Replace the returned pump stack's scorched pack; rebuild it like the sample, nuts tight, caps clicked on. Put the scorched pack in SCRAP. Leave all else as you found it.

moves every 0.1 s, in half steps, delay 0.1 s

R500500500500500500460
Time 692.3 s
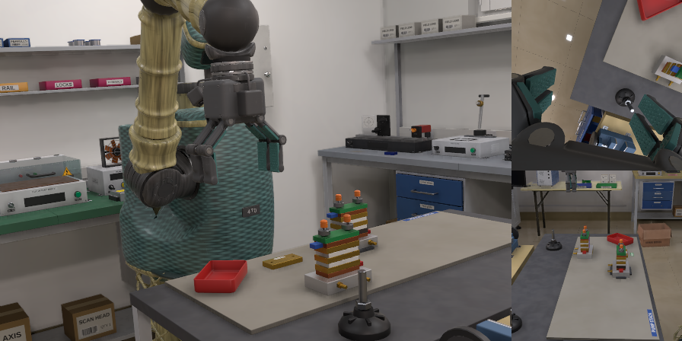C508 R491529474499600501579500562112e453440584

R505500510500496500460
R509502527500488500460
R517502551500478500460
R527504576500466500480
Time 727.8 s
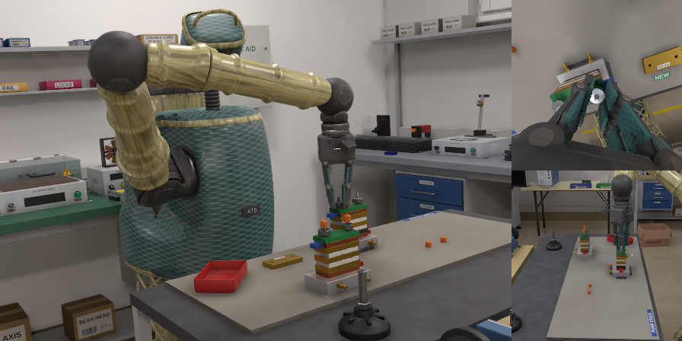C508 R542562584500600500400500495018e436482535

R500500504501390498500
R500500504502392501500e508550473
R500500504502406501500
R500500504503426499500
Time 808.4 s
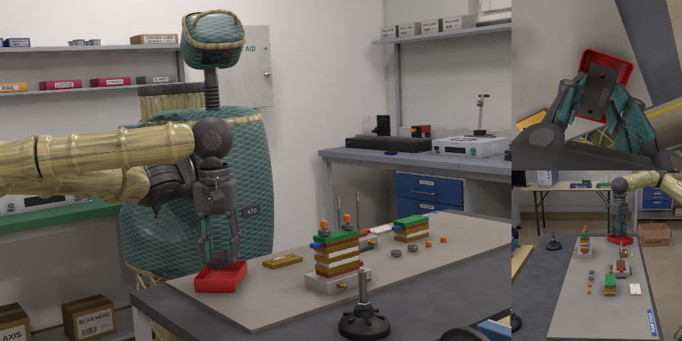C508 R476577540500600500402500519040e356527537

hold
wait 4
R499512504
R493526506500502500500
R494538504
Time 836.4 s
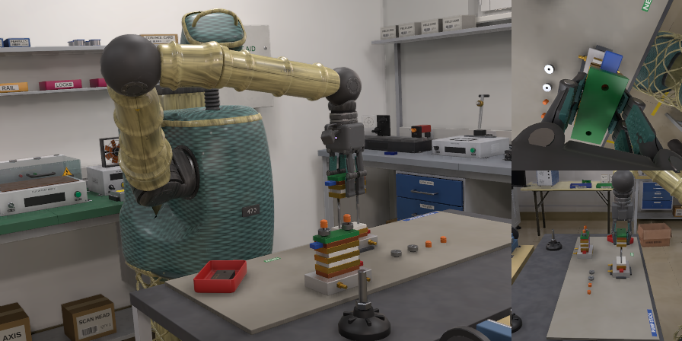C508 R548557588501600500444501583040e442482535

R499494502
R499482502
R499472502
R499474502
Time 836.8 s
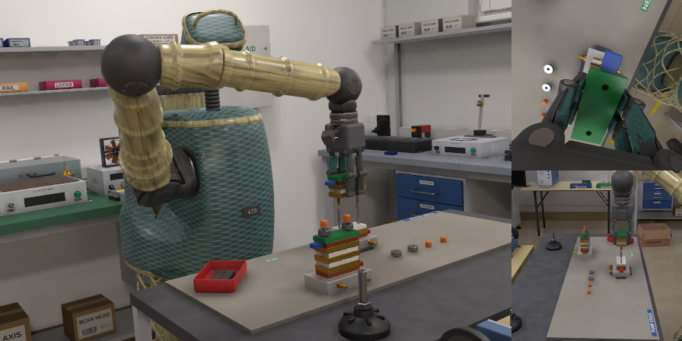C508 R548556588500600500444500583040e442482535

hold
hold
R501500503
R503504503e508508496
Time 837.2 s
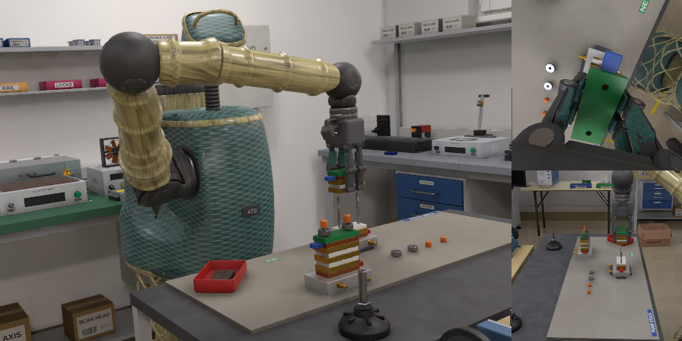C508 R548554588500600500444500583040e441481536

R501502503e506508496
Re503502499
hold
hold
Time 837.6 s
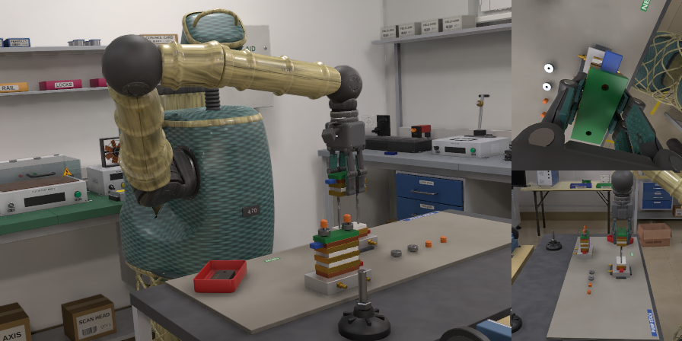C508 R548556589500600500444500583040e442482535

R500498500
R500504500
R499506502
R499506502
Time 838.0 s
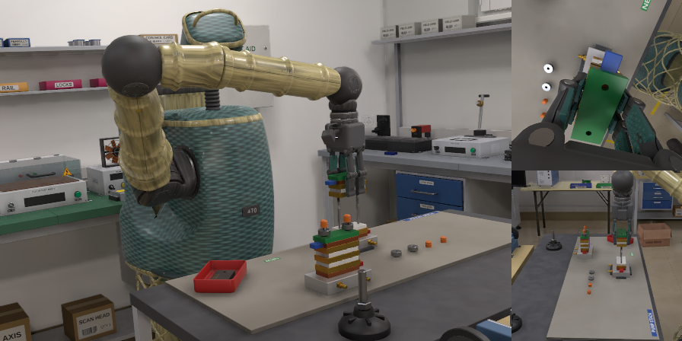C508 R548557589500600500444500583040e442483535

R499500502
hold
R499492502
hold
R500494500
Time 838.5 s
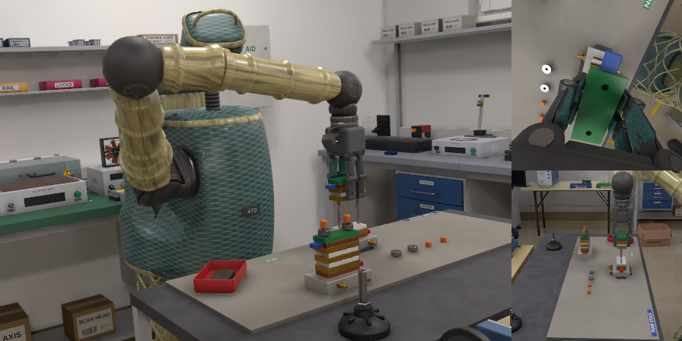C508 R548559589500600500444500583040e443483535

R500504500
R499514502
R499520502
R501520503
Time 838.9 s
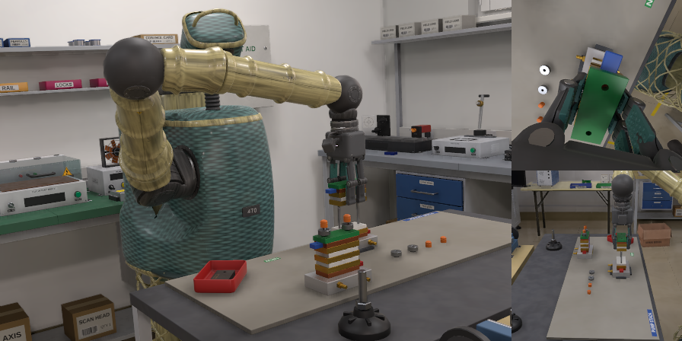C508 R548562589500600500444500583040e443484534

R500520500
R500522500e509516493
R499530502
R499534502
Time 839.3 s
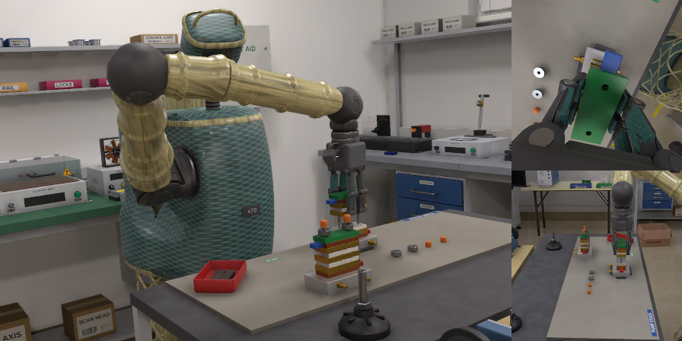C508 R549569589500600500444500583040e445486533

R499526502
R499516502
R500504500
hold
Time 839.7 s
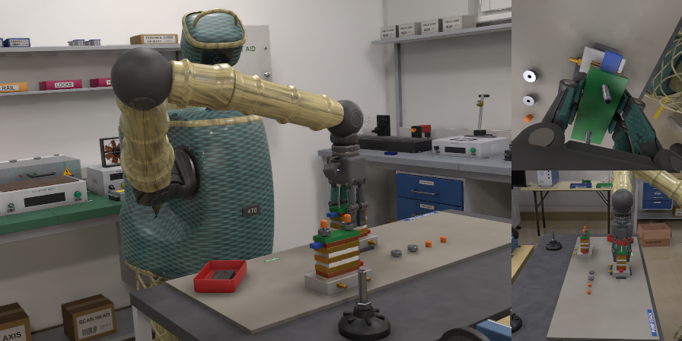C508 R549575589500600500444500583040e447488532

R499494502
hold
R499500502500500500516
hold
hold
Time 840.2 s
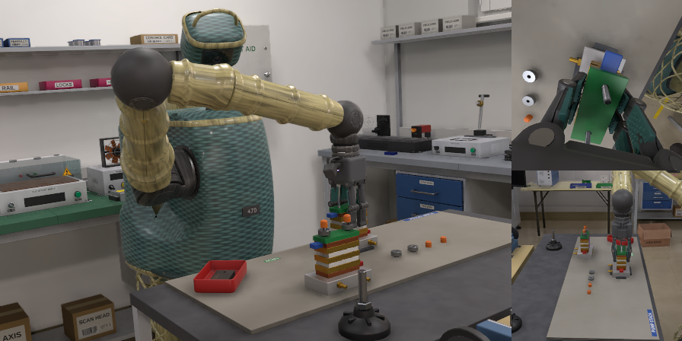C508 R548575589500600500444500583050e447489532

hold
hold
hold
R500484500
R500466500e492490505
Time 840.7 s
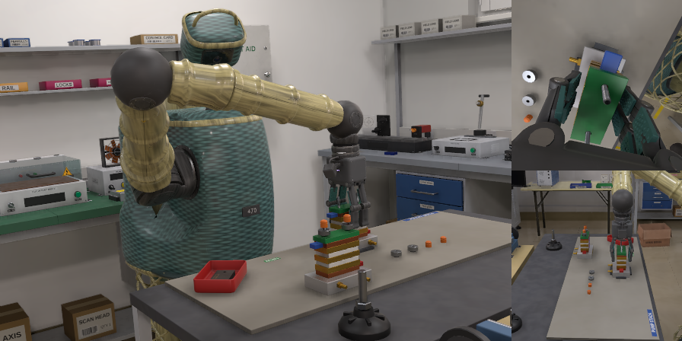C508 R548575589500600500444500583056e447488532

R500444500e488484508
R500430500e484476513
R502424501e486472516
R504428500e491476514
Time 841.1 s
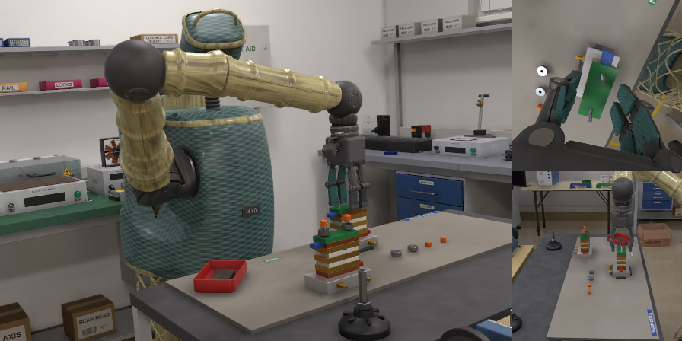C508 R548562589500600500444500583056e444485534

R525446490e508484512
R546468481e531494509
R567498474e552508504
R581522466e565518503
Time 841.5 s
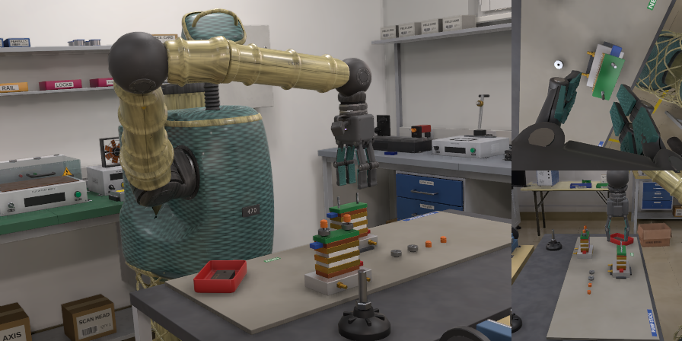C508 R555552586500600500444500583056e445481536

R582544464e568526500
R576556468e566530499
R568566472e561534497
R558574475e555540495
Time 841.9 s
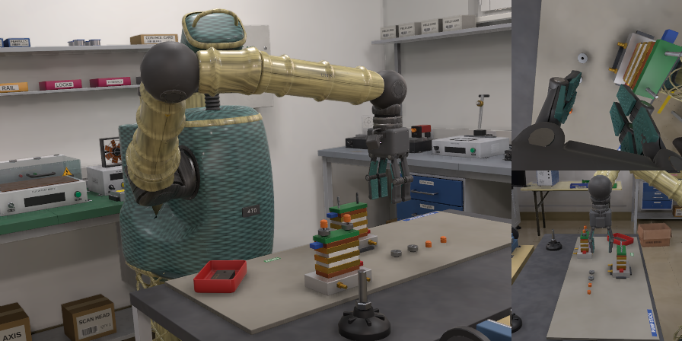C508 R572562579499600501444499583056e460486536

R546582481e545540493
R531580486e535538492
R517564494e524530494
R508544496e513522494
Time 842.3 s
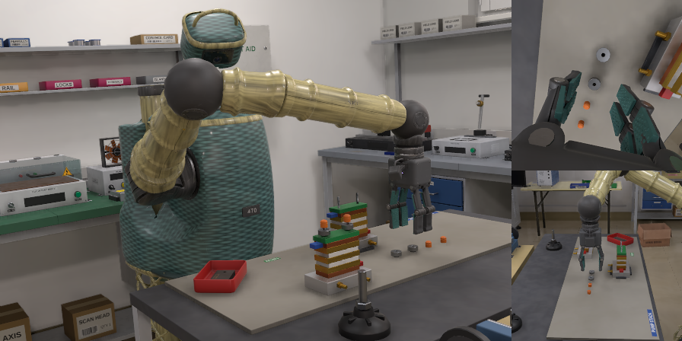C508 R581579575499600501444499583056e470495535

R502522501
hold
hold
hold
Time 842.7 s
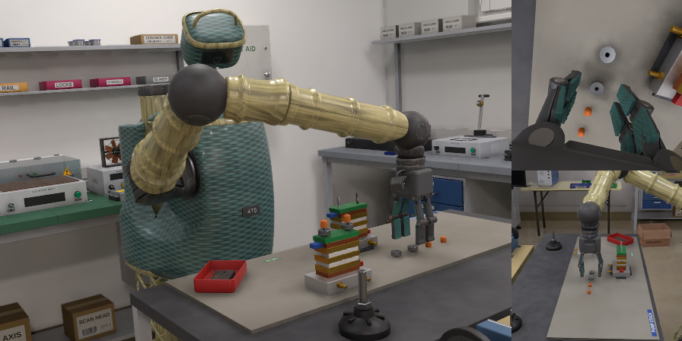C508 R582583575500600500444500583056e472498534

R500514500500500500486
R500526500
R500528500
R500522500
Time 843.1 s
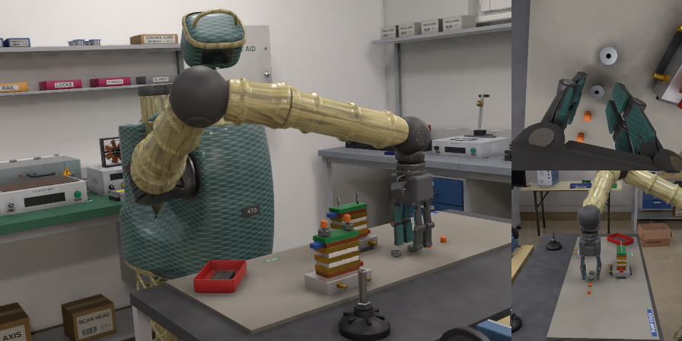C508 R582587574500600501444500583042e473499534

R499512502
hold
hold
hold
R500500500500500500460
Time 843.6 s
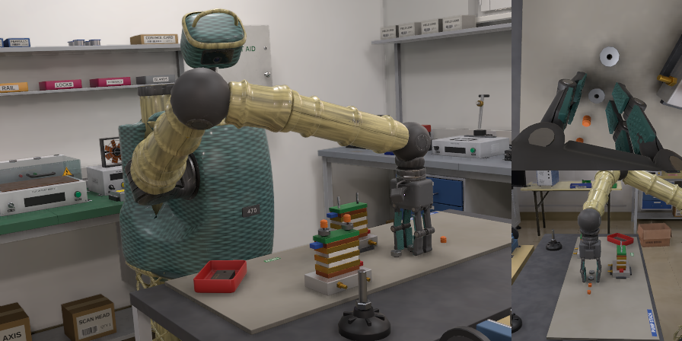C508 R582589575500600500444500583042e473500534

R500500500500500500460
R500500500500500500461
hold
hold
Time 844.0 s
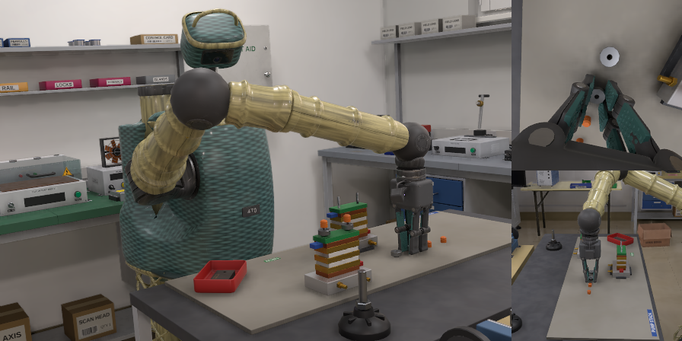C508 R582589574500600501444500583018e473500534

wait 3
R500484500500494500500e496500499
R499468502500484500500e494496500
R497454503498456499500e490496498
R497442503498428499500e487500495
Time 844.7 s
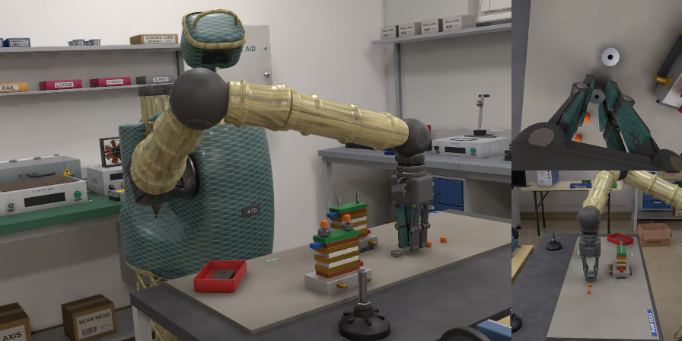C508 R582586574500600501439500580018e472499534

R492434505500412500500e484504492
R486430508500404500500e482504491
R480432514500402500500e482502491
R474434518500402500500e480504490
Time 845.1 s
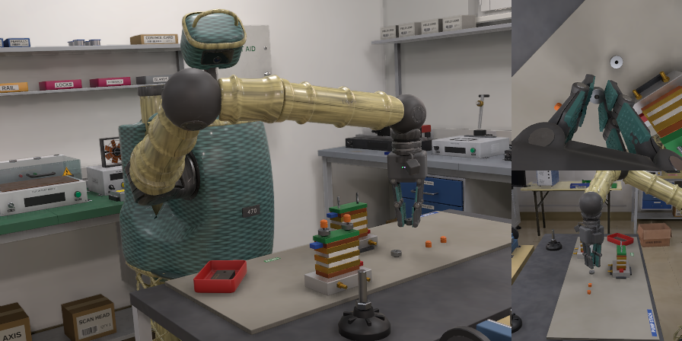C508 R580572576501600500404500528018e469500532

R466440522500400500500e478506490
R461446524500400500500e478508490
R455450528500400500500e478508490
R451458533499400502500e476508489
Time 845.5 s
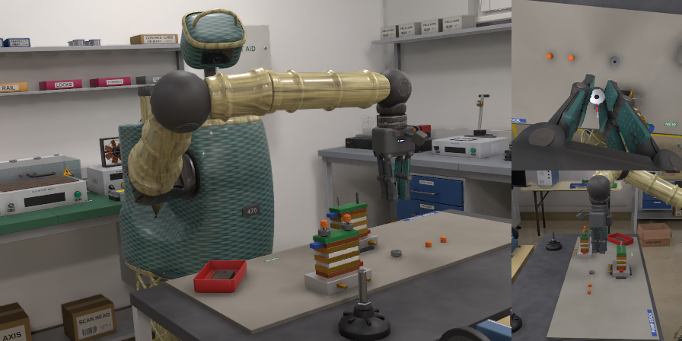C508 R573558580501600500411501455018e463501530

R447466534499400502500e479514488
R444474535500402500500e478522485
R444486535502410501500e480526484
R450498532501422503500e484524486
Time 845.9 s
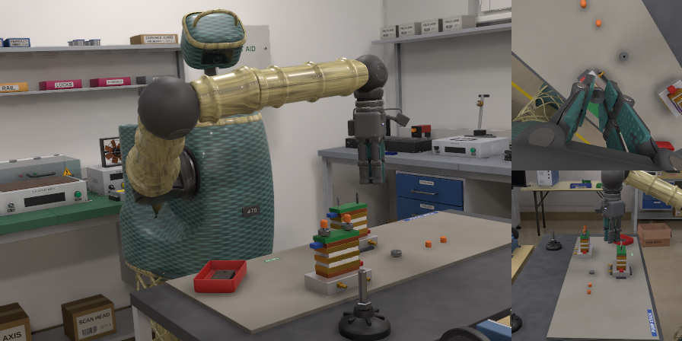C508 R561550587501600500466500406018e458504527

R463512525499452502500e489518490
R476518519500482500500
R488514510
hold
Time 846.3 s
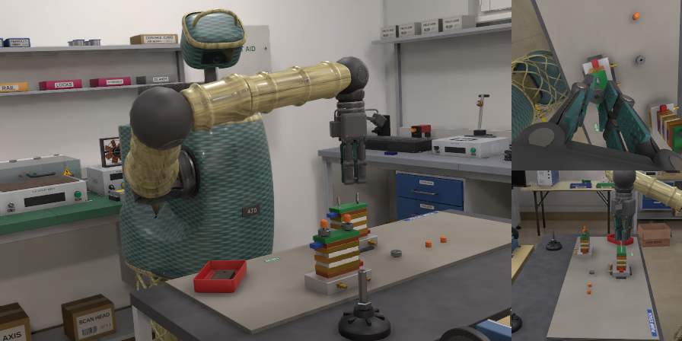C508 R553552593500600499504499400018e455508524

hold
hold
R510510497
R517518495
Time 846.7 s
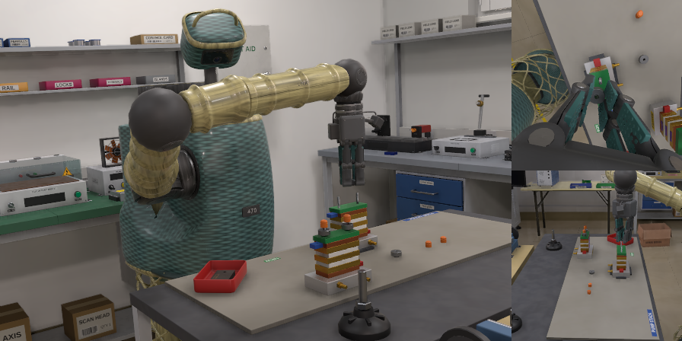C508 R552552593500600500504500400018e455508524

R514520497
R506518500
R502516501
R500514500
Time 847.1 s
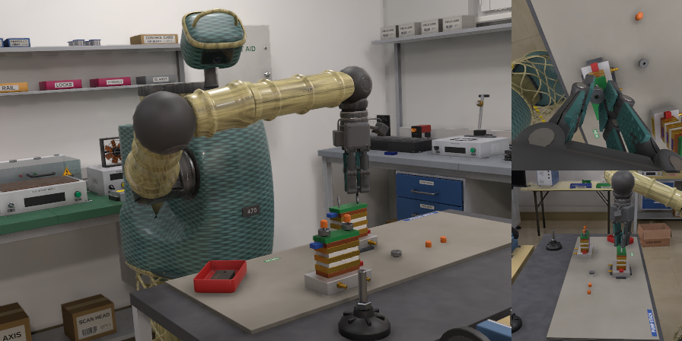C508 R555557592500600500504500400018e456510524

R500508500
hold
hold
R500508500
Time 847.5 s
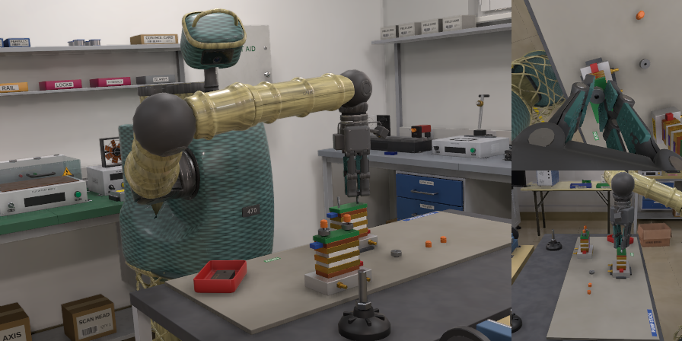C508 R555559592500600500504500400018e456510524

R499516502e503514497
R501520503
R502518501
R500510500
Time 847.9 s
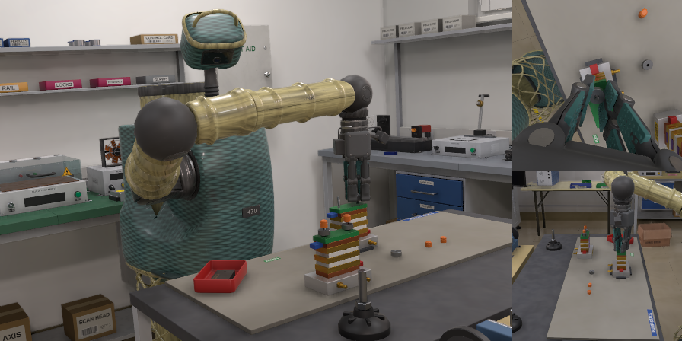C508 R555562592500600500504500400018e457512523

hold
hold
R502502501500530500500
R502502501500562500500e496482505
R502502501500584500500
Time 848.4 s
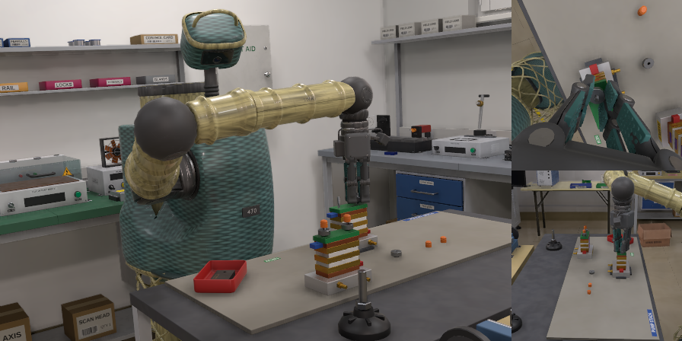C508 R555562592500600500495500400018e457511524

R500504500500600500500e491466512
R500504500500608500500
R500504500502608501500e489462513
R502502501499608502500e494462515
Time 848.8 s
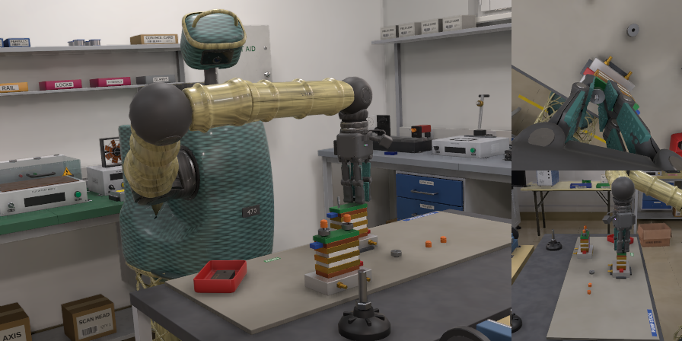C508 R555562592500600500431500428018e455504526

R502502501499608502500
R502502501500608500500e490454520
R500502500500608500500
R500502500502606501500e494456523
